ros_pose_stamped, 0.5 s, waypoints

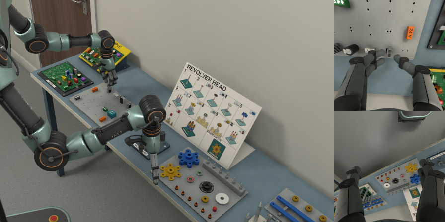R 510 -359 243, 0 0 -100, 0 100 0, 126, tips 0 -75 146, 12 74 147, -12 74 147. L 512 379 59, 1 -4 -100, -43 90 -4, 18, tips 0 18 145, 12 -17 147, -12 -17 147. Base. Camera 229 -1244 1245, 27 72 -64, 95 -30 6
right_pose: {position: {x: 0.5099, y: -0.3588, z: 0.2426}, orientation: {x: 0.000, y: -1.000, z: -0.001, w: 0.001}}
right_gripper: {position: 0.1261}
right_thumb: {thumb_x: 0.0000, thumb_y: -0.0749, thumb_z: 0.1456}
right_index: {index_x: 0.0115, index_y: 0.0736, index_z: 0.1467}
right_middle: {middle_x: -0.0115, middle_y: 0.0736, middle_z: 0.1467}
left_pose: {position: {x: 0.5123, y: 0.3790, z: 0.0594}, orientation: {x: -0.220, y: 0.975, z: -0.019, w: 0.003}}
left_gripper: {position: 0.0185}
left_thumb: {thumb_x: 0.0000, thumb_y: 0.0185, thumb_z: 0.1454}
left_index: {index_x: 0.0115, index_y: -0.0170, index_z: 0.1466}
left_middle: {middle_x: -0.0115, middle_y: -0.0172, middle_z: 0.1468}
base: {forward: 0.0000, left: 0.0000, turn_left: 0.000}

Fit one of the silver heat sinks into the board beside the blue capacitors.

right_pose: {position: {x: 0.5089, y: -0.3572, z: 0.2436}, orientation: {x: 0.000, y: -1.000, z: 0.000, w: 0.001}}
left_pose: {position: {x: 0.5141, y: 0.3774, z: 0.0547}, orientation: {x: -0.220, y: 0.975, z: -0.019, w: 0.005}}
left_gripper: {position: 0.0186}
left_thumb: {thumb_x: 0.0000, thumb_y: 0.0179, thumb_z: 0.1454}
left_index: {index_x: 0.0115, index_y: -0.0163, index_z: 0.1470}
left_middle: {middle_x: -0.0115, middle_y: -0.0177, middle_z: 0.1468}
base: {forward: -0.0001, left: -0.0001, turn_left: -0.001}
